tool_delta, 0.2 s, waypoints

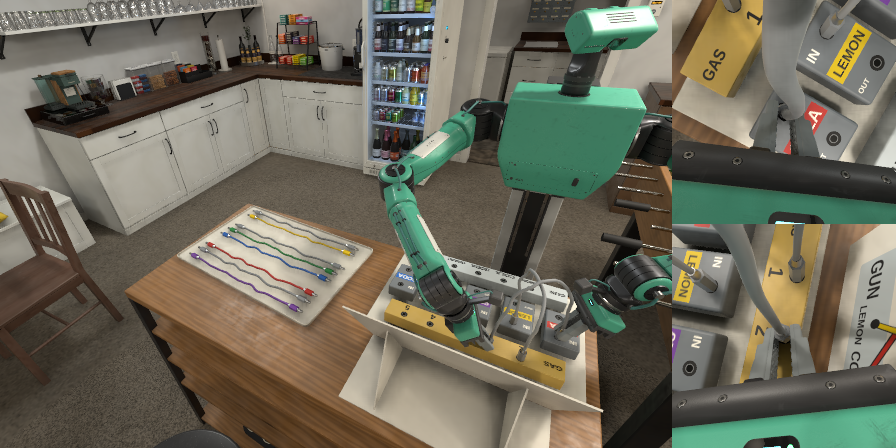R 319 707 499, 60 79 -9, -17 1 -99, 14. L 502 701 514, -43 90 7, 17 1 99, 14. Base. Camera 775, -3 57 82, 100 5 0

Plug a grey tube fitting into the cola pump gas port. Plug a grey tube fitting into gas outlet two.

R501501500500498501486 L499500499500500500486 B500500500
